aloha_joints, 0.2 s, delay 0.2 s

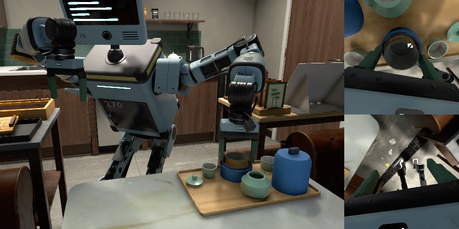R joints 152 5 -88 77 -65 99 -105, 494 30 253, 0 0 -100, 0 -100 0, 110. L joints 49 118 -33 109 112 -65 16, 367 569 70, 1 0 -100, 22 -98 0, 84. Torso joints 266. Base. Camera 1155 650 429, -90 -35 -27, -36 93 0
[0.849, 2.054, -0.575, 1.896, 1.948, -1.142, 0.272, 0.77, 2.647, 0.093, -1.540, 1.351, -1.142, 1.733, -1.841, 1.00, 0.266, 0.000, 0.000, 0.000]

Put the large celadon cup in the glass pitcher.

[0.905, 2.097, -0.590, 1.880, 1.999, -1.191, 0.221, 0.77, 2.647, 0.093, -1.540, 1.351, -1.142, 1.733, -1.840, 1.00, 0.266, 0.000, 0.000, 0.000]
